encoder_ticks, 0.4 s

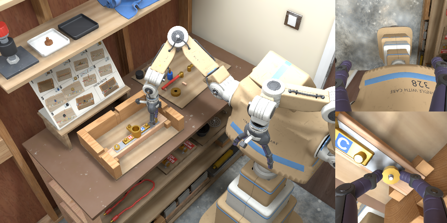R joints 0 128 -34 119 -42 18 -96, 216 -549 71, 0 0 -100, -85 -53 0, 22, tips 0 -20 146, 0 19 146. L joints 170 -11 -125 75 -66 87 -100, 280 44 395, 0 0 -100, 0 -100 0, 126, tips 0 75 146, 0 -74 147. Torso joints 486. Base. Camera 995 382 1446, -46 -49 -74, -70 72 -4
2044,3507,1661,3407,1571,2251,957,22,0,-20,146,0,19,146,3982,1917,631,2906,1295,3035,910,126,0,75,146,0,-74,147,486,0,0,2048

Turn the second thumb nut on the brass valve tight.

2082,3472,1671,3404,1512,2240,1488,8,0,-5,140,0,-1,139,3981,1918,633,2907,1293,3033,911,126,0,75,146,0,-74,147,487,0,0,2048
